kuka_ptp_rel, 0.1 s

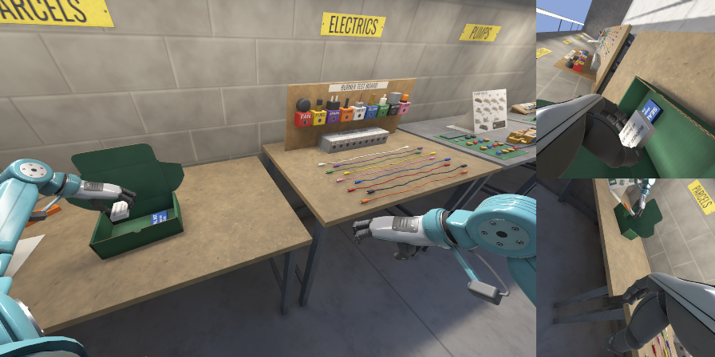R joints 61 29 -42 109 65 -82 -31, 516 -86 173, 30 -4 -95, 13 99 0, 69, tips 15 5 125, 21 89 125, 4 88 125. L joints -7 57 55 75 82 -86 -81, 345 683 125, 19 24 -95, -81 59 -1, 40, tips 15 -18 124, 21 -73 125, 4 -74 125. Torso joints 260. Base. Head 26 35. Camera 166 39 552, 74 36 -57, 44 -90 0

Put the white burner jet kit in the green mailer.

R: GRIP(68.8)
L: PTP_REL {A1 0.76, A2 -1.11, A3 -1.66, A4 -1.94, A5 -0.32, A6 1.67, A7 -2.37}
L: GRIP(25.3)
